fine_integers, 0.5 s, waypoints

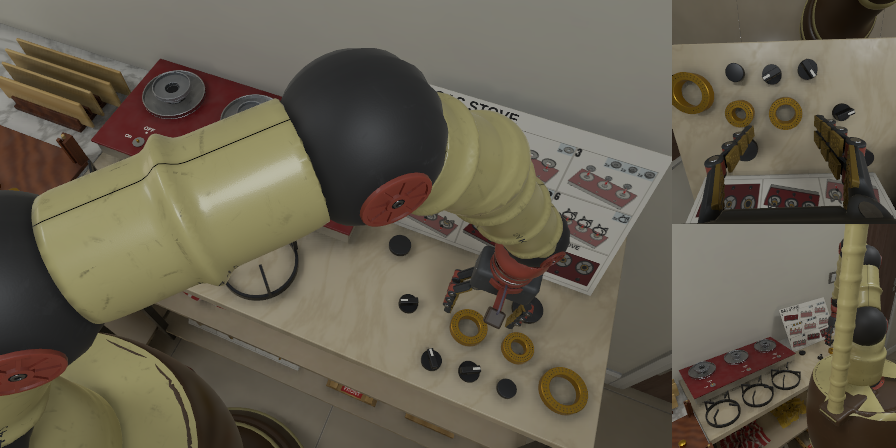R 494 -437 942, 0 1 -100, 0 100 1, 95. Base. Camera 111 -328 1790, 46 20 -87, 38 -92 -1
49379,-43654,94187,-63,-31402,-205,9498,0,0,0

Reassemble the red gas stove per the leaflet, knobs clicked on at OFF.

43515,-61777,91127,-82,-31397,-33,9499,-4,1,0
